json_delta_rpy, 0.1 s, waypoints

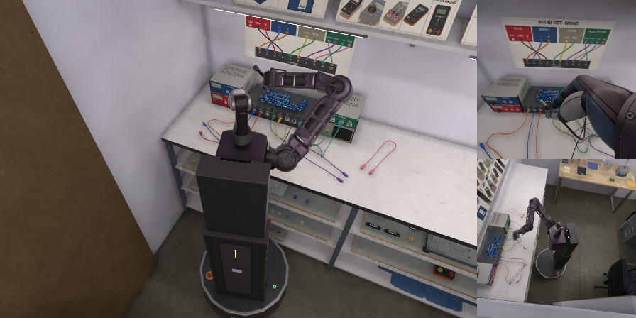R 460 -29 1213, 33 52 -79, 84 -55 0, 6, tips 13 27 106, 14 47 106, 4 45 107, -10 37 101, -23 40 92. Base. Camera -763 -165 2125, 64 14 -76, 18 -98 -3

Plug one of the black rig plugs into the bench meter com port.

{"arm": {"position": {"x": -0.3, "y": -8.5, "z": -49.7}, "rotation": {"roll": -4.4, "pitch": 3.1, "yaw": -5.6}, "grip": 0.00, "thumb": {"thumb_x": 1.8, "thumb_y": 26.6, "thumb_z": -9.9}, "index": {"index_x": 2.4, "index_y": -16.6, "index_z": -5.9}, "middle": {"middle_x": 0.6, "middle_y": -8.8, "middle_z": -4.8}, "ring": {"ring_x": 0.1, "ring_y": 0.8, "ring_z": 1.0}}, "base": {"forward": 0.4, "left": 0.4, "turn_left": 0.0}}
